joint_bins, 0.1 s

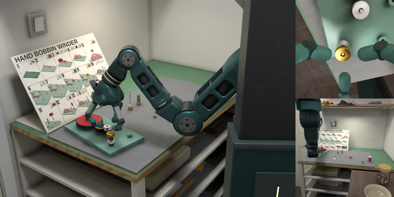R joints -84 32 112 10 -105 170, 112 460 91, 2 0 -100, 17 -99 0, 41, tips 0 -29 136, 25 14 136, -25 15 136. Torso joints 614. Base. Camera -954 266 664, 91 6 -40, 6 -100 -2

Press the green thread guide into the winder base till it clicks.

136 134 125 131 126 125 72 128 128 128 128 128 128 128 128 128 128 128 128 128
